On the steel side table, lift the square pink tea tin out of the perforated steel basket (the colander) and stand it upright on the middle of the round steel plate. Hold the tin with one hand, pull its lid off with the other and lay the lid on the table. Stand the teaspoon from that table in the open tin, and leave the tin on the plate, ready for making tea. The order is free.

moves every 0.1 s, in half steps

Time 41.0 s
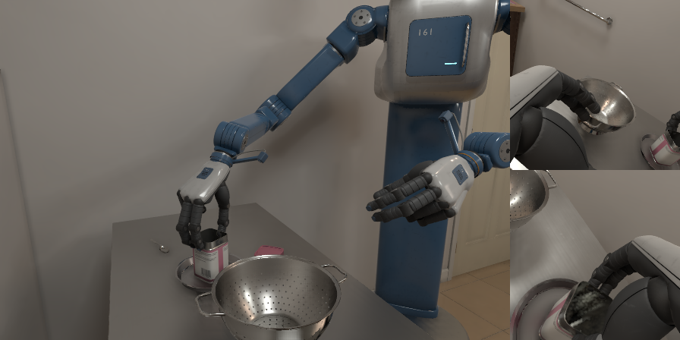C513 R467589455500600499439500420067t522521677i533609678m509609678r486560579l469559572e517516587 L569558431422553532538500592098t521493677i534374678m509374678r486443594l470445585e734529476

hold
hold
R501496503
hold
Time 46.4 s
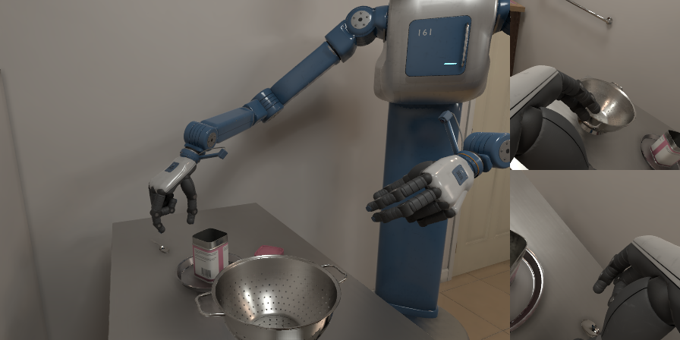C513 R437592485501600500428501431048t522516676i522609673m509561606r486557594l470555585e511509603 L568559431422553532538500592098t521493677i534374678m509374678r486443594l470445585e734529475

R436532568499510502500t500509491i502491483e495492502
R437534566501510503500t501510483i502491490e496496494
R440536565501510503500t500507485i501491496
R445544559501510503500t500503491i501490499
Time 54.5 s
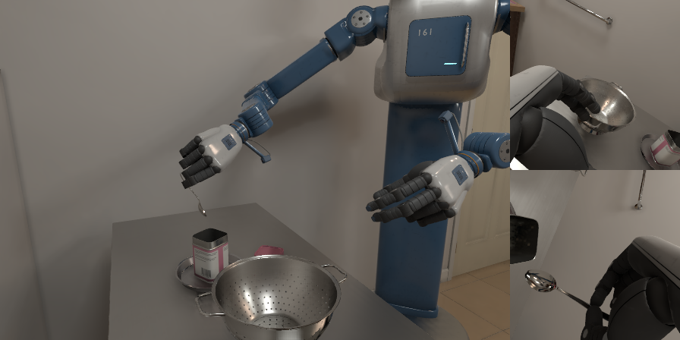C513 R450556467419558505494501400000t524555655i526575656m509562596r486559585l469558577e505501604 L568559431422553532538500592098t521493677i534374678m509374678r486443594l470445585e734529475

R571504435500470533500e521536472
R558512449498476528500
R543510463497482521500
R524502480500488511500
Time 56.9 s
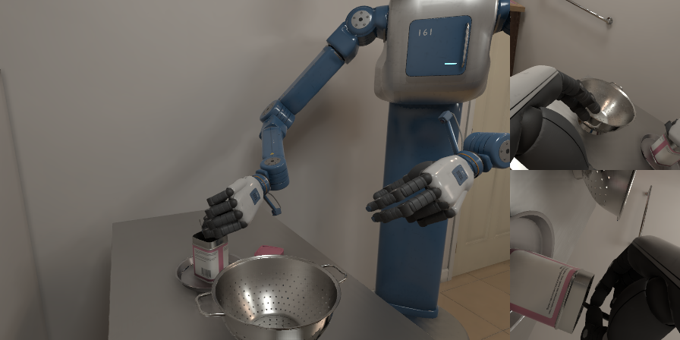C513 R463585454409539488512500401000t524555655i526575656m509562596r486559585l469558577e522521596 L568559431422553532538500592098t521493677i534374678m509374678r486443594l470445585e734530476

Re505504489
hold
hold
Rt501505497i500498500
Rt501504498i500499500
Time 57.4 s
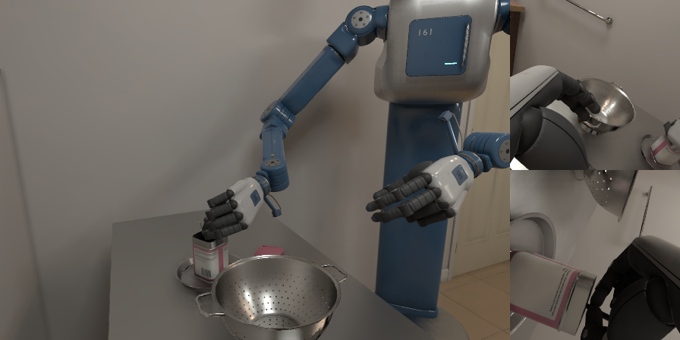C513 R463585454409539488513500401000t524555655i526576656m509562596r486559585l469558577e522521595 L568559431422553532538500592098t521493677i534374678m509374678r486443594l470445585e734529476

Rt500501499
Rt500499500i500500499
Ri500501499
Rt500498500
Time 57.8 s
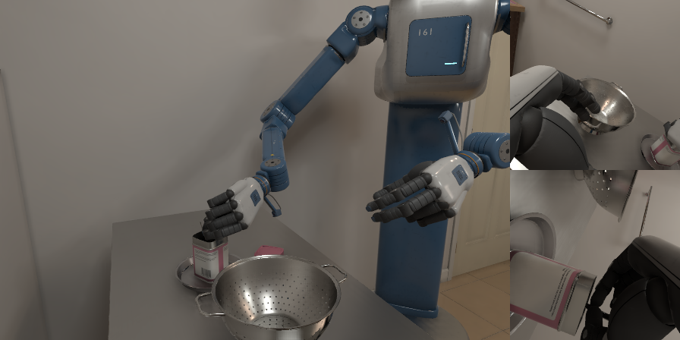C513 R463585454409539488513500401000t524554655i526576656m509562596r486559585l469558577e522521595 L568559431422553532538500592098t521493677i534374678m509374678r486443594l470445585e734529476

Rt500498500i500502500
Rt500496500i499504500
Rt500494500i499508500m500500503r500500503l500499502
Rt500496500i499507501r500499506
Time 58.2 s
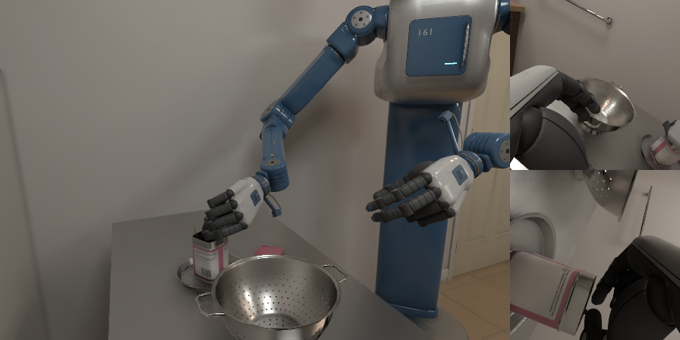C513 R463585454409539488513500401002t524549655i526582656m509562597r486558586l469557578e522521595 L568559431422553532538500592098t521493677i534374678m509374678r486443594l470445585e734529476

Rm500500503r500499507l500499502
Rm499500503r500498504l500500502
Rm499500503r500500503l501500502
Rm500500503r500500502l501500502
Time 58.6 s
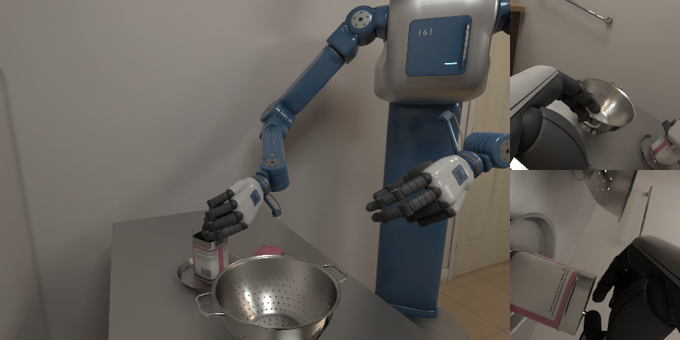C513 R463585454409539488513500401004t524548655i525585657m509562601r486557592l469556581e522521595 L568559431422553532538500592098t521493677i534374678m509374678r486443594l470445585e734529476

Rm500500503l501500502
Rm500500503l500500502
R504492502t500499500i500502500m500500503l500500502
R512470503t500495500i499505500
R524444504t500492500i499508500l501499501
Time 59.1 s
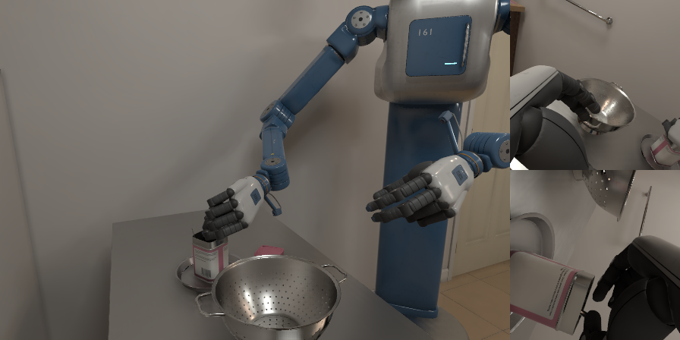C513 R463584454409539488513500401005t524547655i525586657m509561604r486557594l469556583e521520596 L568559431422553532538500592098t521493677i534374678m509374678r486443594l470445585e734529476

R547428508t500489500i499510499l501499501
R568430509t499489501i498510499
R583436511i499507500e496496509
R587446511t499497500e502502505
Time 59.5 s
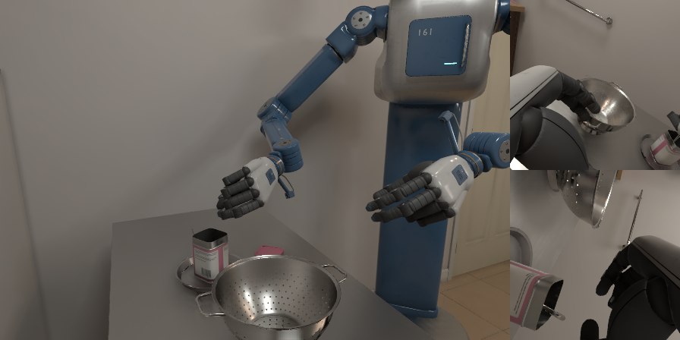C513 R475570456409539488513499401025t523534655i524599656m509561605r486557594l470555584e519517601 L568559431422553533538500592098t521493677i534374678m509374678r486443594l470445585e734529475

R577454509i500501500e506506501
R563464507t500500499e509510495
R538478504e506508492
hold
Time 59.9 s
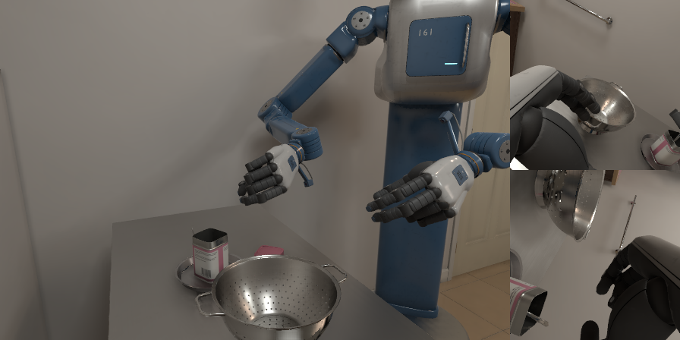C513 R487562457409539488513499401026t523533655i524600656m509561605r486557594l470555584e519518602 L569559431422553532538500592098t521493677i534374678m509374678r486443594l470445585e733530475

hold
hold
hold
hold
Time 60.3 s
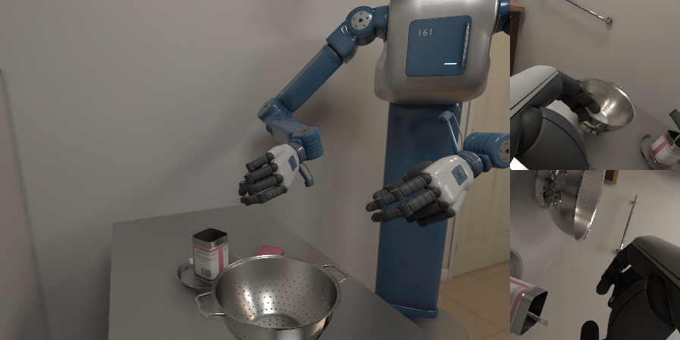C513 R488562457409539488513500401026t523533654i524600656m509561605r486557594l470555584e519518602 L568559431422553532538500592098t521493677i534374678m509374678r486443594l470445585e733530475

hold
hold
hold
hold
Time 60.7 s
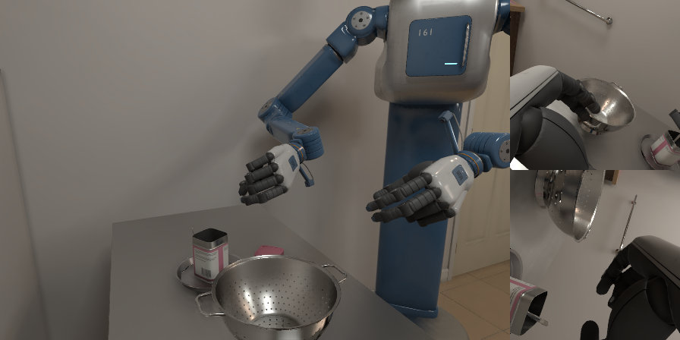C513 R488562457409539488513500401026t523533654i524600656m509561605r486557594l470555584e519518602 L568559431422553532538500592098t521493677i534374678m509374678r486443594l470445585e733530475

hold
hold
hold
hold
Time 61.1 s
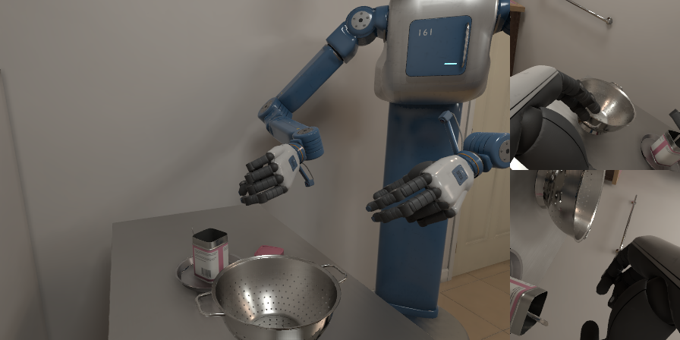C513 R488562457409539488513500401026t523533654i524600656m509561605r486557594l470555584e519518602 L568559431422553532538500592098t521493677i534374678m509374678r486443594l470445585e733530475

done
